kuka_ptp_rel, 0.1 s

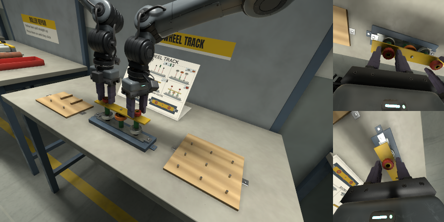R joints 64 28 -109 110 -67 -33 97, 291 -105 971, 0 0 -100, -95 30 0, 41. L joints 71 14 -118 103 -62 -25 -1, 302 46 968, 0 0 -100, 3 -100 0, 41. Torso joints 660. Base. Camera -109 -365 1255, 82 30 -49, 41 -90 14

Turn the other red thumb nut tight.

R: PTP_REL {A1 1.22, A2 -0.48, A3 -1.52, A4 0.20, A5 1.02, A6 0.61, A7 -11.37}
L: PTP_REL {A1 -1.14, A2 0.57, A3 1.56, A4 -0.08, A5 -1.23, A6 -0.83, A7 11.39}
